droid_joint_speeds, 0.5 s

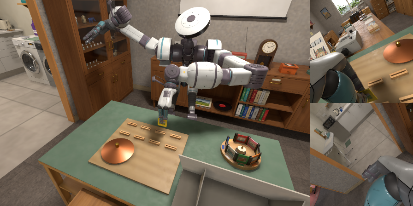R joints 79 119 -10 132 -108 99 0, 490 -609 462, 86 -35 -37, -49 -78 -40, 119, tips 21 -14 152, 30 130 154, 6 130 155. L joints 129 22 -89 105 50 -86 86, 783 -101 109, 12 -1 -99, -99 -2 -12, 0, tips 21 -49 153, 25 -68 155, 9 -54 84. Torso joints 275. Base. Camera 1464 -15 648, -83 -16 -53, -19 98 0

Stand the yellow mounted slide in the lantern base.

[0.00, 0.00, 0.00, -0.01, 0.00, 0.00, -0.01, 0.00, 0.000, 0.000, 0.000, 0.000, 0.000, 0.000, 0.000, 0.000, 0.000, 0.04, 0.40, -0.03, 0.39, -0.30, -0.20, 0.33, 1.00, 0.000, 0.000, 0.000, 0.000, 0.000, 0.000, 0.000, -0.001, -0.009, -0.002, 0.000, 0.000, 0.000]
